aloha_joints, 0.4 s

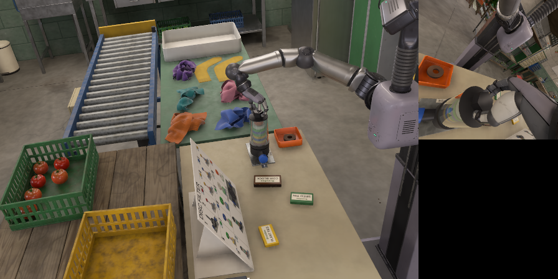R joints 117 40 47 54 -32 -110 -133, 494 -273 215, 0 0 -100, -77 64 0, 36, tips 13 15 105, 20 64 106, 6 62 105, -8 34 55. Torso joints 772. Base. Camera 750 1170 1093, -2 -83 -56, -99 10 -10
[2.041, 0.697, 0.820, 0.940, -0.563, -1.914, -2.314, 0.44, 0.013, 0.015, 0.105, 0.020, 0.064, 0.106, 0.006, 0.062, 0.105, -0.008, 0.034, 0.055, 0.772, 0.000, 0.000, 0.000]

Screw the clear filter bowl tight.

[2.258, 1.001, 0.744, 1.316, -0.529, -1.393, -1.521, 0.21, 0.015, 0.034, 0.101, 0.019, 0.052, 0.104, 0.005, 0.053, 0.102, -0.008, 0.034, 0.052, 0.772, 0.000, 0.000, 0.000]
